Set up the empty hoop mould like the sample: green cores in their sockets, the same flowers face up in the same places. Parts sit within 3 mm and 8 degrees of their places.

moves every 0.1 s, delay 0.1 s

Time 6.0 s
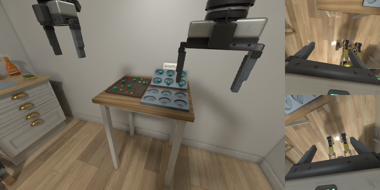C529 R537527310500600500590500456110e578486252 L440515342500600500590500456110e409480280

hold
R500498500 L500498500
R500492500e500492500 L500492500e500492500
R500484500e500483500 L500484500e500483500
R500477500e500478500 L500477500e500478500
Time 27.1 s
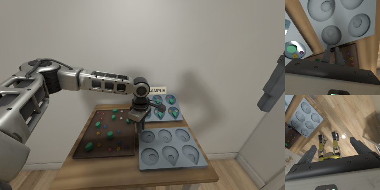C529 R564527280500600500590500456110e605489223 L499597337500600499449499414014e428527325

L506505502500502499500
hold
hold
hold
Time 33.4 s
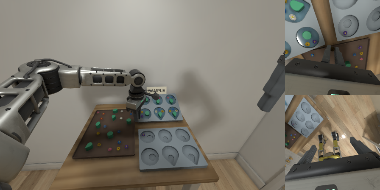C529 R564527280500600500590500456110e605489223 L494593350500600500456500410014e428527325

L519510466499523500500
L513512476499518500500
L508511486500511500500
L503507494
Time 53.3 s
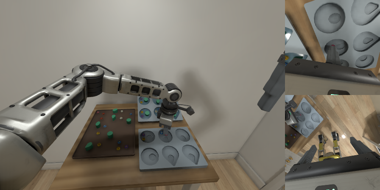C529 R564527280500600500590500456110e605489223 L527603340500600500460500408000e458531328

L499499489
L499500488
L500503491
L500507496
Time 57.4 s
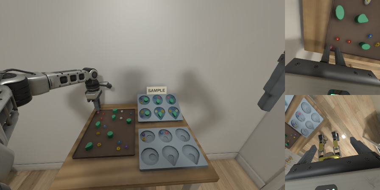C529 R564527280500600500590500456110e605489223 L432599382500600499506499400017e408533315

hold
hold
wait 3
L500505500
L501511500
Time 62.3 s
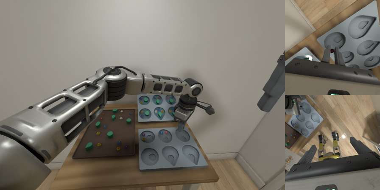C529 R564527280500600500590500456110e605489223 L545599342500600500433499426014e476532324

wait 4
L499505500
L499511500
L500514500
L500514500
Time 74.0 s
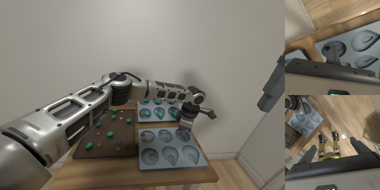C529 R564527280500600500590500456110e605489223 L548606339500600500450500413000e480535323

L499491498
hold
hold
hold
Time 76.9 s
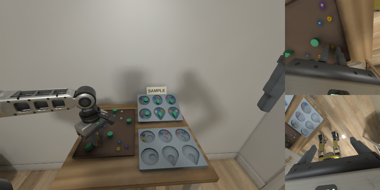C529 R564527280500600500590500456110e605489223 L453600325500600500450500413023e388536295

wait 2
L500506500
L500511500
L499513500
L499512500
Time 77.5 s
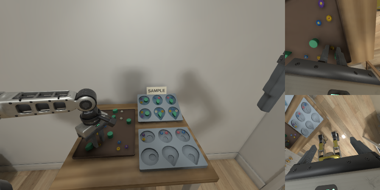C529 R564527280500600500590500456110e605489223 L453603325500600500450500413023e388537295

L500510501
L501506500
L500503500
hold
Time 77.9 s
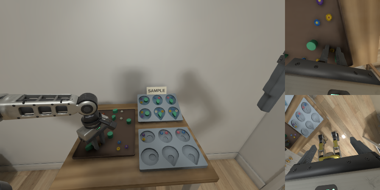C529 R564527280500600500590500456110e605489223 L453606325500600500450500413023e389537296

hold
hold
L500499500500500500490
hold
hold
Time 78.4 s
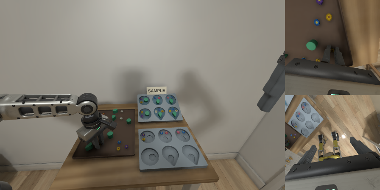C529 R564527280500600500590500456110e605489223 L452606326500600500450500413014e388537296

hold
L501498500
L501493500
L504487499
L509482498
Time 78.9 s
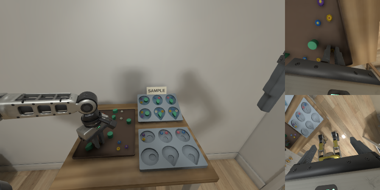C529 R564527280500600500590500456110e605489223 L453604326500600500450500413014e388537296

L521481496500501500500
L536482492e523486528
L547485489500502500500e532481536
L551490489e541479538
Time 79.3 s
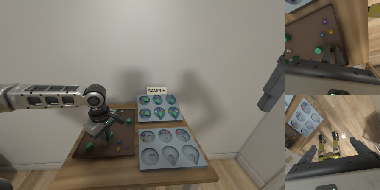C529 R564527280500600500590500456110e605489223 L465596323500600500449500414014e394533302

L553495489500501500500e546483537
L553497489500501500500e550486533
L552501488
L550505489500502499500
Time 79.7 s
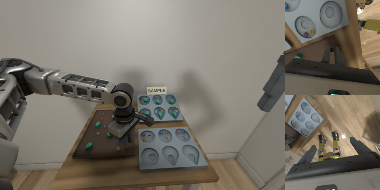C529 R564527280500600500590500456110e605489223 L487594318499600500448500415014e414525318

L542508491
L528511494
L514510497
L505505499
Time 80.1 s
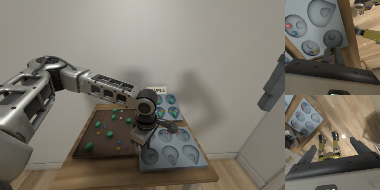C529 R564527280500600500590500456110e605489223 L503598315500600500446500416014e433525326

hold
hold
L499500500
hold
hold
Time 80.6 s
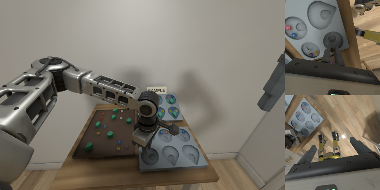C529 R564527280500600500590500456110e605489223 L503598314500600500446500416014e434526326

hold
L500506501
L499512501
L499515500
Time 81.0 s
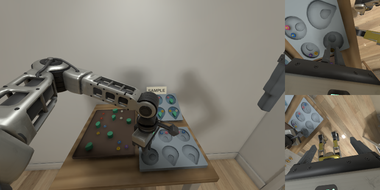C529 R564527280500600500590500456110e605489223 L503600315500600500446500416014e434526326

L499514500e503503501
L500510500
L500505500
L500503500
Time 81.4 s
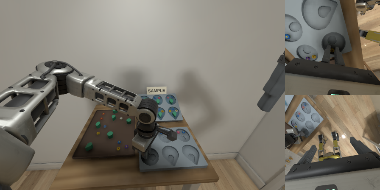C529 R564527280500600500590500456110e605489223 L503605315500600500446500416014e435528327

hold
hold
L500501500500500500503
hold
L500497500
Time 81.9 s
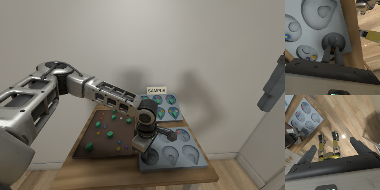C529 R564527280500600500590500456110e605489223 L503606315500600500446500416017e435529327

L501490500
L498486501
L492486504
L482488508
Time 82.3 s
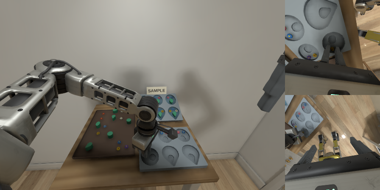C529 R564527280500600500590500456110e605489223 L503602315500600500446500416017e434527327

L471490512
L465493515
L464497515
L470502513
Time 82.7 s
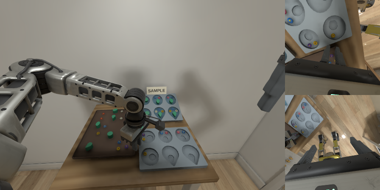C529 R564527280500600500590500456110e605489223 L492598320500600500446500416017e421527322

L479506509
L489506505
L496503502
Le501496500
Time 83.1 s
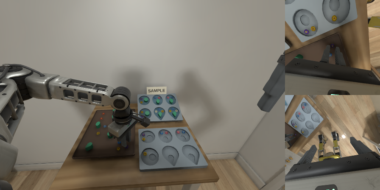C529 R564527280500600500590500456110e605489223 L482600324500600500446500416017e412529318

hold
hold
hold
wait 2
L500505500500500500506
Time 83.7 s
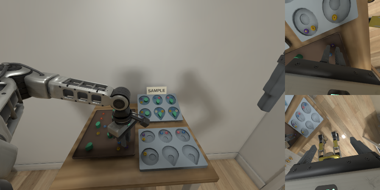C529 R564527280500600500590500456110e605489223 L482600324500600500446500416017e412528318

L501511500
L501514500
L500513499
L499509500
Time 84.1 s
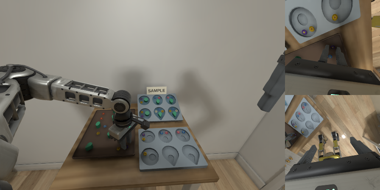C529 R564527280500600500590500456110e605489223 L482603324500600500446500416023e413529318

L500506500
hold
hold
hold
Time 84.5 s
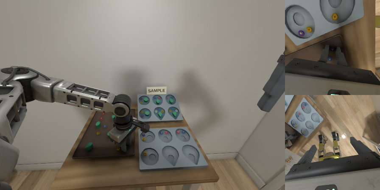C529 R564527280500600500590500456110e605489223 L482606324500600500446500416023e413531319

L500500500500500500490
hold
hold
hold
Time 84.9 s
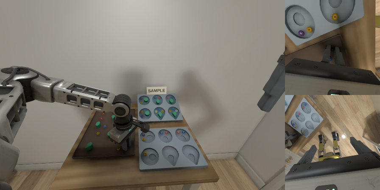C529 R564527280500600500590500456110e605489223 L482606324500600500446500416014e413531319

L500497500
L500492500
L503487498500502500500
L509485495500505500500
L518485490500509500500
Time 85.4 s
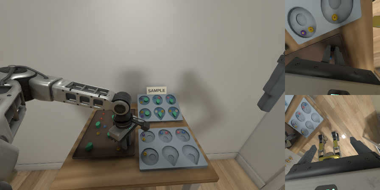C529 R564527280500600500590500456110e605489223 L483603323500600500446500416014e413530318

L529486483500512500500
L536490479500514500500e538488515
L538495477500515500500
L531499481500512500500
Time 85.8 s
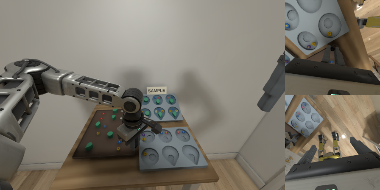C529 R564527280500600500590500456110e605489223 L494597317500600500432500426014e424526323

L521504487499508500500
L512505493499504500500
L505503497500502500500
L501501500
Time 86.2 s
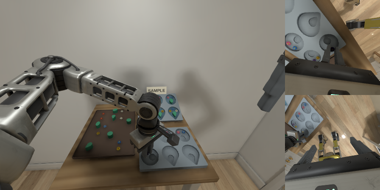C529 R564527280500600500590500456110e605489223 L504598311500600500423499436014e436525327

hold
hold
hold
hold
hold
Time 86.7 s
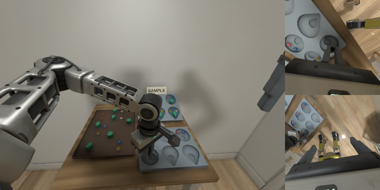C529 R564527280500600500590500456110e605489223 L504599311500600500423500437014e436525327

L500506500
L500511500
L500514500
L500513500
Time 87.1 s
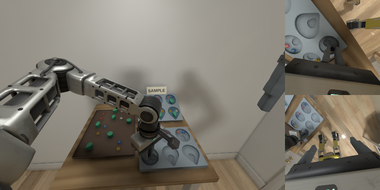C529 R564527280500600500590500456110e605489223 L504602311500600500423500437014e437526327

L500510500
L501506500
hold
L500501500
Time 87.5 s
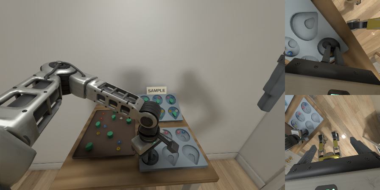C529 R564527280500600500590500456110e605489223 L504605311500600500423500437014e437529327

hold
hold
L500500500500500500503
hold
L500498500
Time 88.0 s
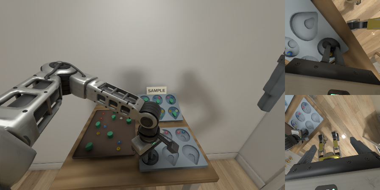C529 R564527280500600500590500456110e605489223 L504606311500600500423500437017e438529327

L501493500
L501492500
hold
L500499500
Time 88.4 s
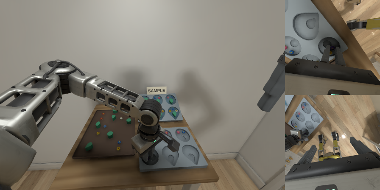C529 R564527280500600500590500456110e605489223 L504603311500600500423500437017e437528327

hold
hold
L500500500500500500483
hold
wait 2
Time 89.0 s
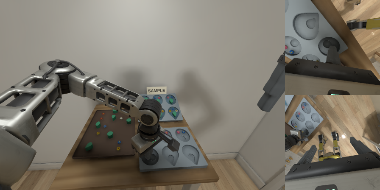C529 R564527280500600500590500456110e605489223 L504603311500600500423500437000e437528327

L503499502
L507499504
L509499505
L510500506
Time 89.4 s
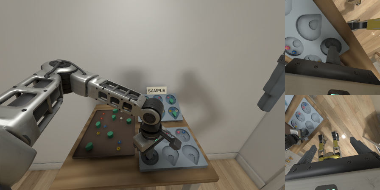C529 R564527280500600500590500456110e605489223 L506603312500600500423500437000e438528327

L507503505
L503507502
L499508499e499500501
L495505496
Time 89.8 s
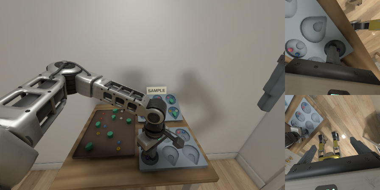C529 R564527280500600500590500456110e605489223 L509605313500600500423500437000e441529328

L494502495
L494501496
L496500497
hold
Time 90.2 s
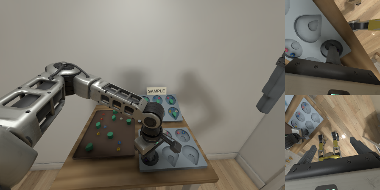C529 R564528280500600500590500456110e605490223 L506607311500600500423500437000e440529328

L500497500
L501492501
L501491501
hold
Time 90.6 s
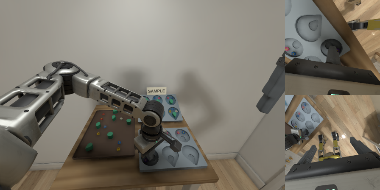C529 R564528280500600500590500456110e605490223 L506604312500600500423500437000e439529328

hold
hold
L499495503500501500523
L496489508500502500500
L490486520500503499500
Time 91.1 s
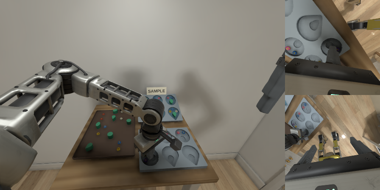C529 R564528280500600500590500456110e605490223 L506603312500600500422500437000e439528328

L483486532500504500500
L478488541500505500500
L476491545500505500500
L474494546500505500500e479499492
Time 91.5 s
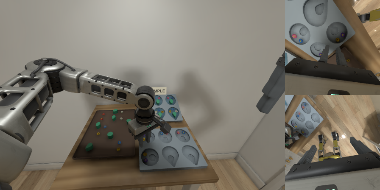C529 R564528280500600500590500456110e605490223 L500597324500600500419500442023e429527325

L474495546500505500500
L475497547500505500500
L475498547501505500500
L474500547501505501500
